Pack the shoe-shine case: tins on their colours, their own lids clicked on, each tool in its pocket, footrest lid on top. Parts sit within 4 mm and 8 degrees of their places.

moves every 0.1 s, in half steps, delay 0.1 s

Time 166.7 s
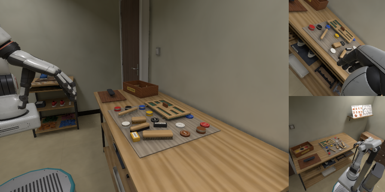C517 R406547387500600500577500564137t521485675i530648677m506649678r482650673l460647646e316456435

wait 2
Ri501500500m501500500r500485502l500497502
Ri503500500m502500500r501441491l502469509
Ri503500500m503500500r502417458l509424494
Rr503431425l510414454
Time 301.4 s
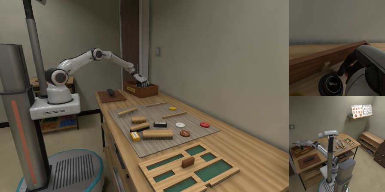C517 R496601649507598518594499466036t519527662i522606665m509563596r486558584l469557576e397507567

Rm500499508r500500506l501500504
Rt502499501l501500502
R500494497t503501496i501498496m500500503r500500504l501500504
R499482496t502503499i500497500m500500501r500500502l501499502
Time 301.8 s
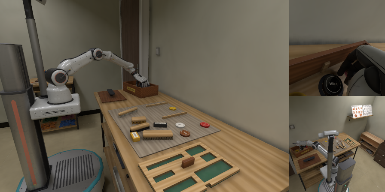C517 R496601649507598518594499466035t521528663i522606664m509562604r486557591l470556582e397507567

R501464492t501501497i500498497m500500501r500500502l500500502
R507442482
R515426466
R525426444503500500500
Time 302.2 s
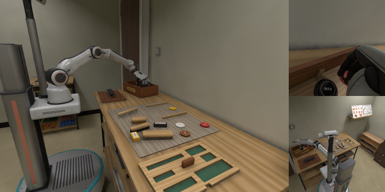C517 R498591646508598518594499466032t522529659i522603660m509562605r486557594l470556585e396503565

R535432424
R544446405
R548460394502500499500
R549476388
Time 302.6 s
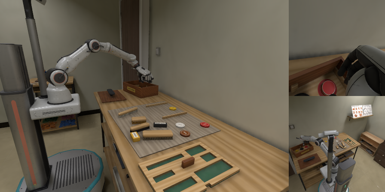C517 R506578629508598519594499466032t522529659i522603660m509562605r486557594l470556585e396491555

R549486386503500500500
R554494385
R554498385502502499500
R552504386502502499500
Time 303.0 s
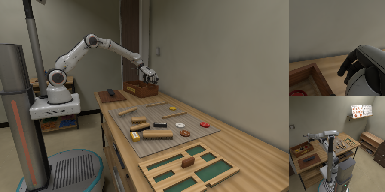C517 R518576604508597521594500466032t522529659i522603660m509562605r486557594l470556585e399483542

R551508384
R551514384502500499500
R550518387503500498500
R550520390
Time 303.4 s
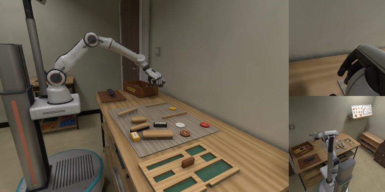C517 R529579579508597523594500466032t522529659i522603660m509562605r486557594l470556585e403481532

R552522389502502499500
R550526387503502498500
R550528390
R548532391
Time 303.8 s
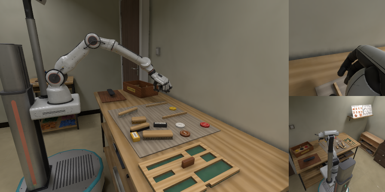C517 R541585555509597525594500466032t522529659i522603660m509562605r486557594l470556585e409484522

R550534393502502496500
R548538397
R542540403502500499500
R536538421502500499500
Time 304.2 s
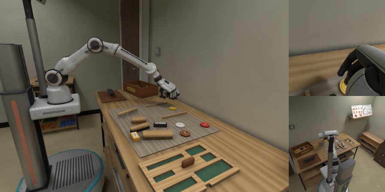C517 R552593532509596526594500466032t522529659i522603660m509562605r486557594l470556585e417491513

R527536440
R515528464
R505520484
R499508496
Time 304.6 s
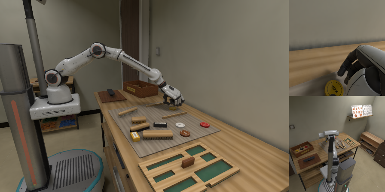C517 R558601520509596527594500466032t522529659i522603660m509562605r486557594l470556585e423500507

hold
R498496501
hold
hold
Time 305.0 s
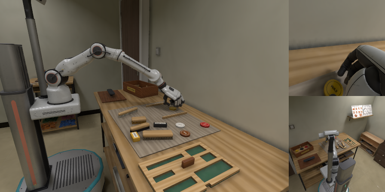C517 R558601520510596526594500466032t522529659i522603660m509562605r486557594l470556585e424500507

hold
R497498502
R498498504
hold
hold
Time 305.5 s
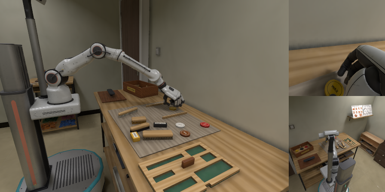C517 R558601520510596526594500466032t522529659i522603660m509562605r486557594l470556585e424500507

R497498500
hold
R497502500
R494512499
R494518499
R496520501
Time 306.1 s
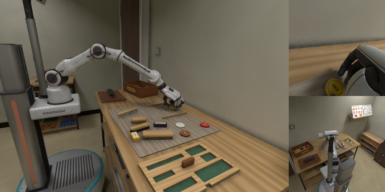C517 R557604520510596526594500466032t522529659i522603660m509562605r486557594l470556585e424501507

R497514500
hold
hold
hold
Rt501505496i501496496
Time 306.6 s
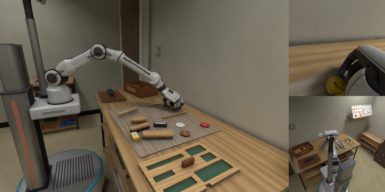C517 R557606520510596526594500466032t522529659i522603660m509562605r486557594l470556585e424502507

hold
Ri501496497
Rt500498502i500501500
Rt499503501i500497499m500500498r500500498l501500498
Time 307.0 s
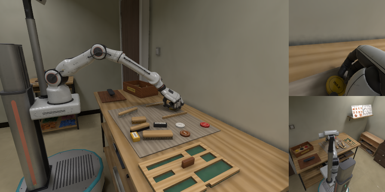C517 R557606520510596526594500466028t523532655i523600657m509562605r486557594l470556585e424502507

Rt500509499i501491497m500499495r500500496l501500496
Rt501512495i502489496r500500496
Rm500500495r500500496l501501496
Ri502488495m500500495r500500496l501501496
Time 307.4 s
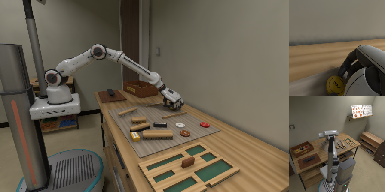C517 R557606520510596526594500466027t523532657i523600657m509561601r486557590l470556581e424502507

Rt501512495r500500496
Rm500500496r500501496l500501497
Rm500500496r500501496l500501497
hold
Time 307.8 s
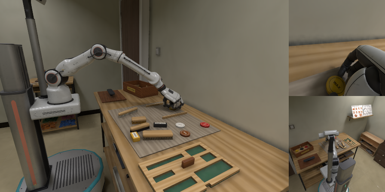C517 R557606520510596526594500466027t523532656i523600657m509561595r486558585l470557576e424502507

R495490504m500501496r499501496l500501497
R493474510
R484456532
R470440560m500502498r500502499l500501499
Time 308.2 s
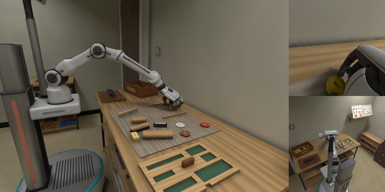C517 R556603522510596526594500466028t523532656i523600657m509562591r486558581l469559573e424500507

R456436588499498498500
R447440602
R443448610r499502499
R442454613501498502500
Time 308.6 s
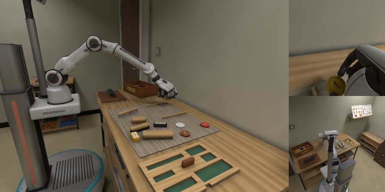C517 R547590541511596526594498466029t523532656i523600657m509564589r486560580l469560572e415489514

R442458616
R442462616500498503500
R440464617500496503500
R439468618
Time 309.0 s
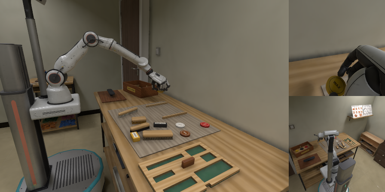C517 R534582566511596526594498467029t523532656i523600657m509564589r485561580l469560572e406481524

R440470617
R440476617501498502500
R440478617
R442480616
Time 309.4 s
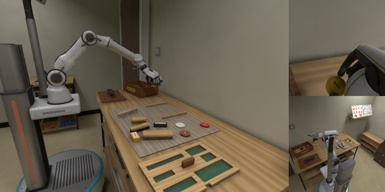C517 R521576592510596527595499468029t523532656i523600657m509564589r485561580l469560572e399478532

R442482616501496502500
R440488617
R439492616
R439496616500498500500
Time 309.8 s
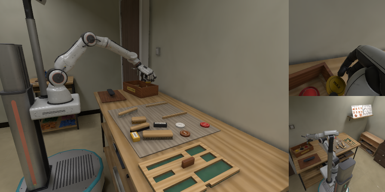C517 R509573618510596527595499469029t523532656i523600657m509564589r485561580l469560572e394480542

R440500617
R442506616501496502500
R442516613
R444528609
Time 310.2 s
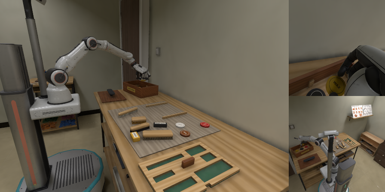C517 R496574644509596526596499471029t523532656i523600657m509564589r485561580l469560572e391487555

R446542605502498499500
R453556590
R465564566503498500500
R478568541
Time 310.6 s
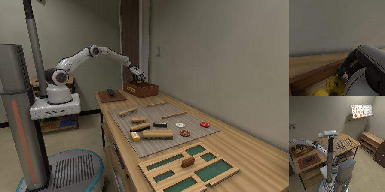C517 R484585666509596526596499471029t523532656i523600657m509564589r485561580l469560572e390501569

R488558521
R495540506
R499520498
R500506497
